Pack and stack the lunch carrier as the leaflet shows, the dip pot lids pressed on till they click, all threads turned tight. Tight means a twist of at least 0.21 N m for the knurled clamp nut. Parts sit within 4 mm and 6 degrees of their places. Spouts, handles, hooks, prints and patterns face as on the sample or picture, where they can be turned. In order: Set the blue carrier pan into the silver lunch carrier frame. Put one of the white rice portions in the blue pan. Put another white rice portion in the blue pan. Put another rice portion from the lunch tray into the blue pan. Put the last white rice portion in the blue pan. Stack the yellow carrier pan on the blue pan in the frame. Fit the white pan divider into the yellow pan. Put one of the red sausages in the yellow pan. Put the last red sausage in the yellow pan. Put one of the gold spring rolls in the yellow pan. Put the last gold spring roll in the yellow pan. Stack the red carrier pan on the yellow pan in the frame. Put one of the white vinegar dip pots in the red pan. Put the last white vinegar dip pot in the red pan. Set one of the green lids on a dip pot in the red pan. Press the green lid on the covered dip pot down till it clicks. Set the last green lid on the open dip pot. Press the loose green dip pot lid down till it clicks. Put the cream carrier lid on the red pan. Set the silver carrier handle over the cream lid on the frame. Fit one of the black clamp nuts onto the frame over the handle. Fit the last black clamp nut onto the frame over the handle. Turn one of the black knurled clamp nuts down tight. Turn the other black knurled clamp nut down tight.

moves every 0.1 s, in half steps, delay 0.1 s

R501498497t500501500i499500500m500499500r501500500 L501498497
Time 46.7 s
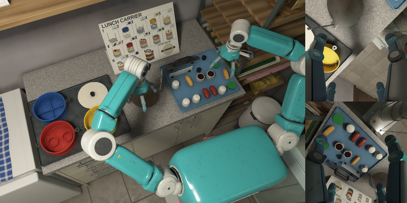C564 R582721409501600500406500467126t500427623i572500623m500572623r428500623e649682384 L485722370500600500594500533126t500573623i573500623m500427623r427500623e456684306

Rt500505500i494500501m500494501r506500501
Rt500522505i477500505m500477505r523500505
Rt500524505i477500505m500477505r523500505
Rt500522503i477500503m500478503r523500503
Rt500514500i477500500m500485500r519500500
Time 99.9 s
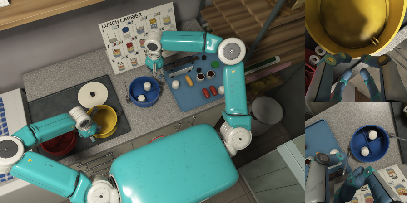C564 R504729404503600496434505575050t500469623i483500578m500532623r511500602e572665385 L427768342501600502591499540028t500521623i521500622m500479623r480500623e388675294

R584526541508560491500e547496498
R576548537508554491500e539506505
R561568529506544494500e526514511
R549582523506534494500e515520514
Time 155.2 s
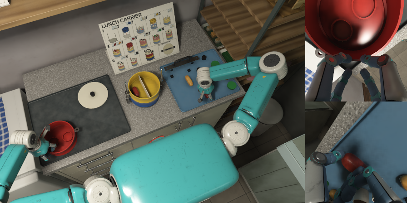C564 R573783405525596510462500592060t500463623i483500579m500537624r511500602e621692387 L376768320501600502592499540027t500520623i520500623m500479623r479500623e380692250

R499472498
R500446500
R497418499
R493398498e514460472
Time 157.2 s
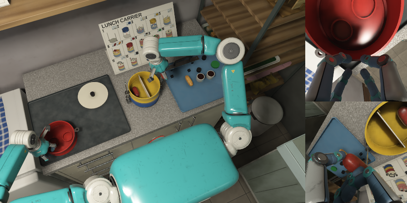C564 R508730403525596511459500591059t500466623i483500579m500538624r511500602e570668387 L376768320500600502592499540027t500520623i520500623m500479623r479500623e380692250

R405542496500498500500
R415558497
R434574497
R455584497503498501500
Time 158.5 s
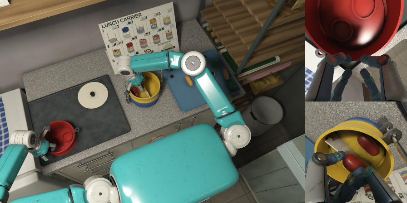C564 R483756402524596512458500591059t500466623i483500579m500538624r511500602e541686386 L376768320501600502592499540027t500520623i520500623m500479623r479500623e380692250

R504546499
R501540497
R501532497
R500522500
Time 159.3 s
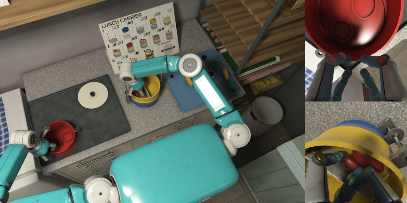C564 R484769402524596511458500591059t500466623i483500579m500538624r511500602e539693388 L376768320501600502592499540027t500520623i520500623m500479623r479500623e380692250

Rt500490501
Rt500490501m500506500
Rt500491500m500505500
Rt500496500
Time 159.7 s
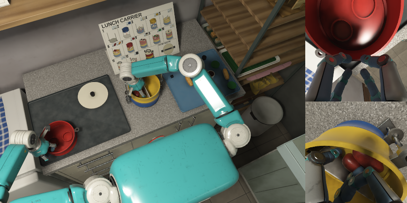C564 R484769402524596511458500591073t500457624i483500579m500543624r511500602e539693388 L376768320501600502592499540027t500520623i520500623m500479623r479500623e380692250

Rm500502499
Rt500501500
hold
hold
R501474497
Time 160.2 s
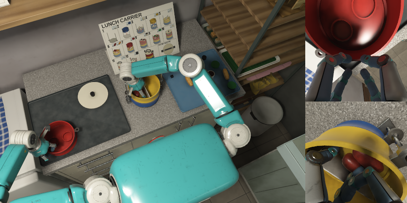C564 R484769402524596511458500591079t500453623i483500579m500546623r511500602e539693388 L376768320501600502592499540027t500520623i520500623m500479623r479500623e380692250

R504446499
R511420503e519452492
R523404506
R541404510
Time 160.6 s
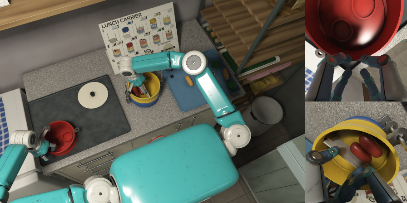C564 R485756403524596512458500591079t500454623i483500579m500546623r511500602e542687387 L376768320501600502592499540027t500520623i520500623m500479623r479500623e380692250

R558414518
R577432524
R588450527499500498500e580464509
R596466531e584470507
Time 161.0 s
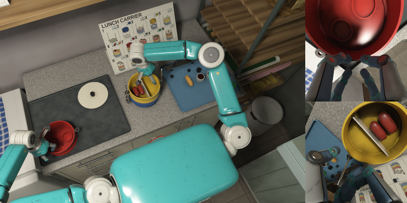C564 R499740407524596512458500591079t500454623i483500579m500546623r511500602e555677388 L376768320501600502592499540027t500520623i520500623m500479623r479500623e380692250

R598478532
R601490534501502497500
R601502534
R598514532
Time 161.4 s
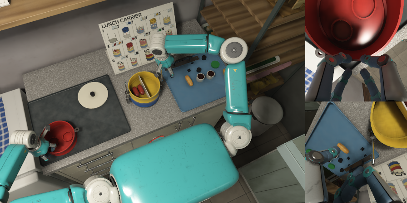C564 R521736415525596512458500591079t500454623i483500579m500546623r511500602e575672390 L376768320501600502592499540027t500520623i520500623m500479623r479500623e380692250

R596524531e577510499
R590540528499500498500e569516500
R582556527e559524503
R565574522
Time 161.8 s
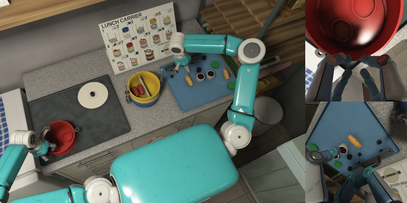C564 R541743422526596512458500591079t500454623i483500579m500546623r511500602e592675390 L376768320501600502592499540027t500520623i520500623m500479623r479500623e380692250

R549586516
R533594511
R518592505502502499500
R508574500
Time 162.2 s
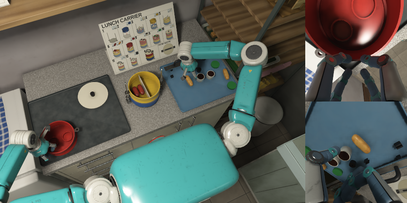C564 R550763425526596512458500591079t500454623i483500579m500546623r511500602e600683393 L376768320501600502592499540027t500520623i520500623m500479623r479500623e380692250

R502548499e488518510
R500524500
R500508500
R501502497
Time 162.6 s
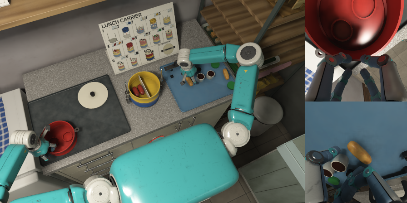C564 R551773426526596512459500591079t500454623i483500579m500546623r511500602e598688395 L376768320501600502592499540027t500520623i520500623m500479623r479500623e380692250

hold
hold
hold
R499510498
R497522499
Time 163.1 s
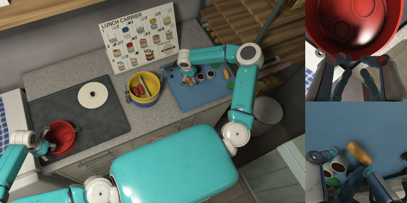C564 R551773426526596512459500591079t500454623i483500579m500546623r511500602e598688396 L376768320501600502592499540027t500520623i520500623m500479623r479500623e380692250

R497530499
R499532498
R501528497
R502518499
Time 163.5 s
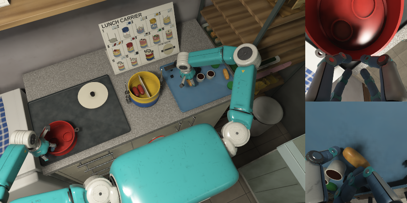C564 R551780425526596512459500591079t500454623i483500579m500546623r511500602e596692397 L376768320501600502592499540027t500520623i520500623m500479623r479500623e380692250

R500508500
hold
hold
hold
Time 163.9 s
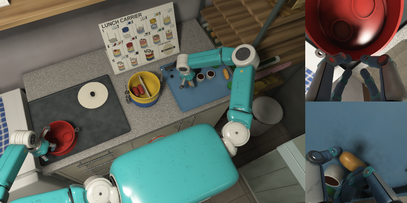C564 R551783426526596512459500591079t500454623i483500579m500546623r511500602e596694398 L376768320501600502592499540027t500520623i520500623m500479623r479500623e380692250

Rt500507499m500495500
Rt500507499
Rt500505500
Rm500496500
R501498497t500503501
Rt500505500
Rt500506499
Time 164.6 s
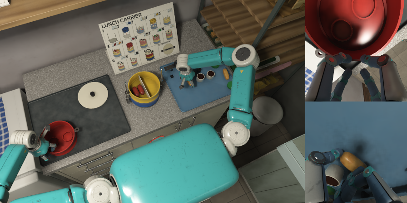C564 R551783425526596512459500591069t500460624i483500579m500542623r511500602e596694398 L376768320501600502592499540027t500520623i520500623m500479623r479500623e380692250

Rt500506499
hold
hold
R500472500
R500444500
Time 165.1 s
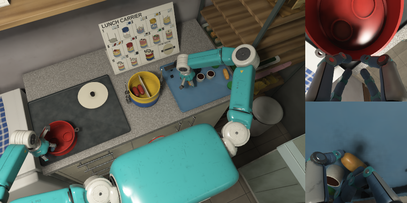C564 R551782425526596512459500591067t500462623i483500579m500543623r511500602e596694398 L376768320501600502592499540027t500520623i520500623m500479623r479500623e380692250

R499416498e511454482
R494398495
R490390495
R486390494
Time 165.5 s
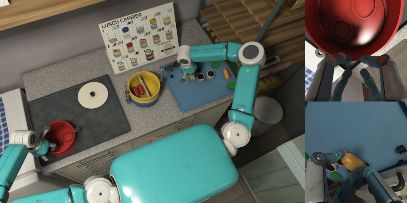C564 R550764425526596512459499591067t500463623i483500579m500543623r511500602e598685394 L376768320501600502592499540027t500520623i520500623m500479623r479500623e380692250

R477392493
R467396489
R453402485e464458486
R439414479e448460489
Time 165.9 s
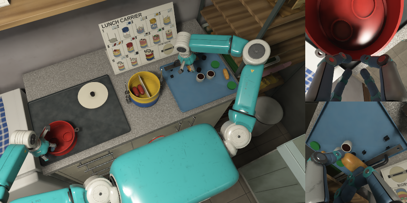C564 R544741423526596512459499591067t500463623i483500579m500543623r511500602e597676390 L376768320500600502592499540027t500520623i520500623m500479623r479500623e380692250

R421434474e433472494
R410454472e420482498
R401476470500498500500e411490498
R398492467e407498497
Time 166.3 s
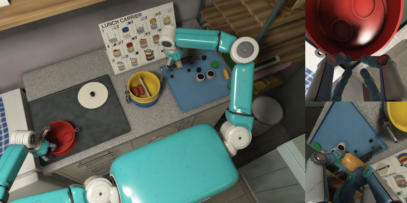C564 R526728418527596512459500591066t500463623i483500579m500543623r511500602e583670389 L376768320500600502592499540027t500520623i520500623m500479623r479500623e380692250

R398502467e406506494
R403512469
R421540474
R444572482
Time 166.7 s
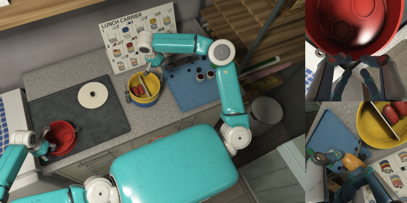C564 R504731411527596512458500591066t500463623i483500579m500543623r511500602e563671387 L376768319500600502592499540027t500520623i520500623m500479623r479500623e380692250

R472594492
R493598498e484540515
R501578497
R501550497
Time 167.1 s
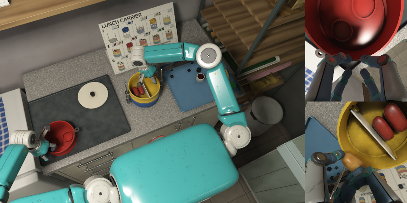C564 R499751409527596512458500591066t500463623i483500579m500543623r511500602e554680390 L376768320500600502592499540027t500520623i520500623m500479623r479500623e380692250

R501526497
R502510499
R502502499
hold
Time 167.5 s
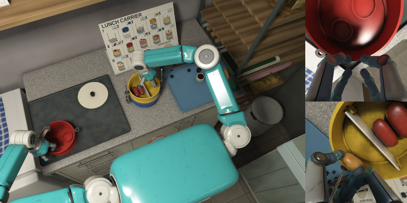C564 R499757409526596512458500591066t500463623i483500579m500543623r511500602e554683391 L376768320501600502592499540027t500520623i520500623m500479623r479500623e380692250

hold
R503516497
R505538494
R503544495
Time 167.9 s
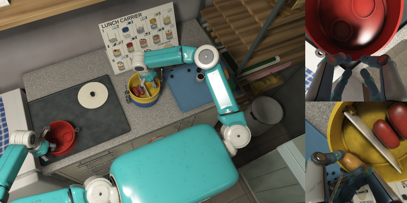C564 R499760409526596512458500591066t500463623i483500579m500543623r511500602e554684392 L376768319501600502592499540027t500520623i520500623m500479623r479500623e380692250

R499540498
R499532498
R501520497
R502508499
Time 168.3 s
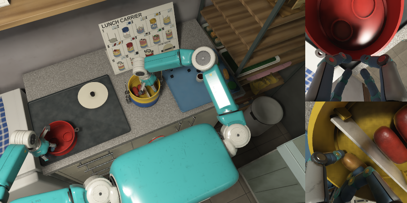C564 R499768409526596512458500591066t500463623i483500579m500543623r511500602e552689393 L376768320501600502592499540027t500520623i520500623m500479623r479500623e380692250

hold
hold
Rt500492500m500502500
Rt500491501m500504500
Rt500490501m500505500
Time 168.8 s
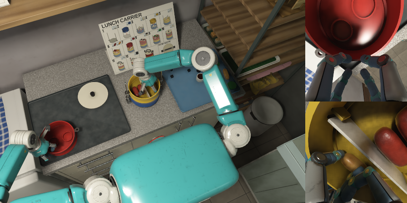C564 R499769409526596512458500591068t500462623i483500579m500543623r511500602e552690393 L376768320501600502592499540027t500520623i520500623m500479623r479500623e380692250

R501498497t500495500m500502500
Rt500499499m500499500
Rt500502499
hold
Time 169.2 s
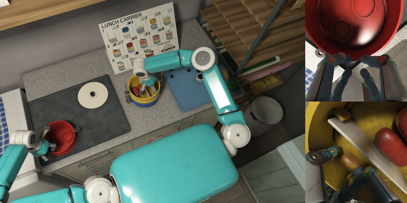C564 R499769409526596512458500591078t500454623i483500579m500545623r511500602e552690393 L376768320501600502592499540027t500520623i520500623m500479623r479500623e380692250

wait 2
R500472500e500482494
R499442498e501466489
R499414498
R504398499500502500500
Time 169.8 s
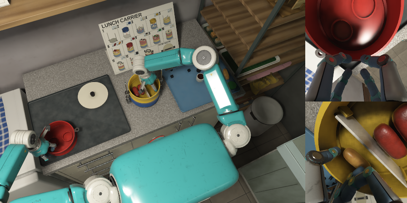C564 R499763409526596512458500591077t500455623i483500579m500545623r511500602e553686392 L376768320501600502592499540027t500520623i520500623m500479623r479500623e380692250

R513390502
R529398506499502503500e540450486
R560428513499504504500
R589458518498504507500
